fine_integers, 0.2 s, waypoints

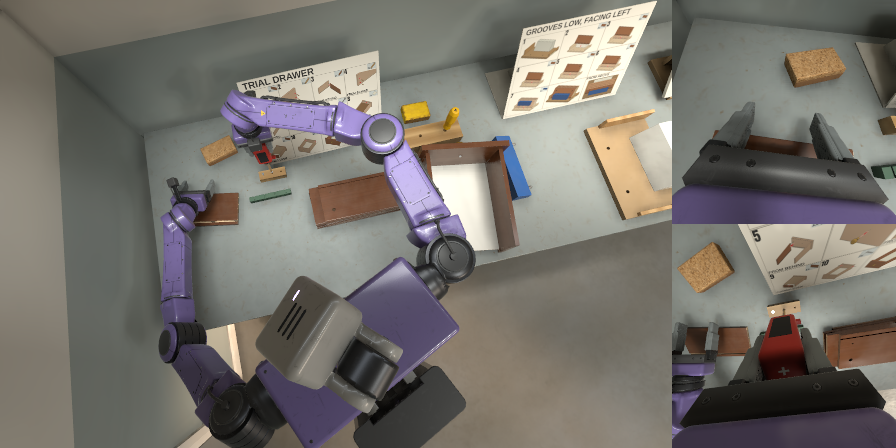R 621 -107 1030, 0 -1 -100, -42 -91 0, 46. L 720 112 869, 63 -43 -64, -57 -82 0, 78. Base. Camera 109 -9 2008, 20 -14 -97, -60 -80 -1
62078,-10682,103000,30639,-6679,72,4619,71952,11208,86909,25226,-7843,11721,7805,0,0,0

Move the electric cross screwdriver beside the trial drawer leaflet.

62099,-10681,102581,30644,-6680,72,3626,71945,11214,86912,25238,-7850,11707,7805,6,0,1
